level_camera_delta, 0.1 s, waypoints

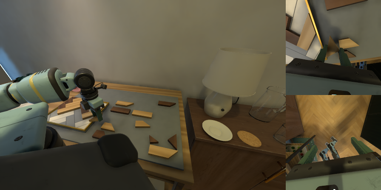R 363 298 -325, 1 100 0, 0 0 -100, 110. L -231 372 387, 1 100 1, 79 0 -62, 38. Base. Head 55 32. Camera 446, 0 53 85, 100 0 0

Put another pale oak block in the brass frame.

R500500500500500500500 L453500488500526500490 B500500500 E495501
